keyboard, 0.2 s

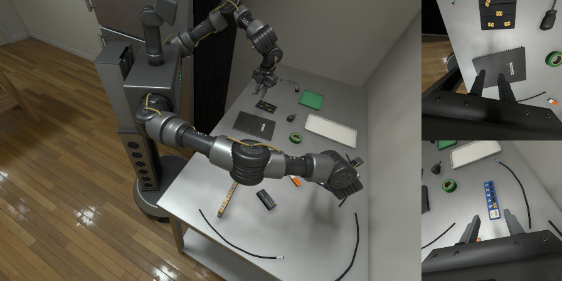R 505 636 392, 42 71 57, 80 0 -60, 52. L 285 576 820, 0 100 0, 66 0 -75, 28. Base. Camera 1639, 5 76 65, 100 -6 0

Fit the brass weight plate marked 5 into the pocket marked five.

esc
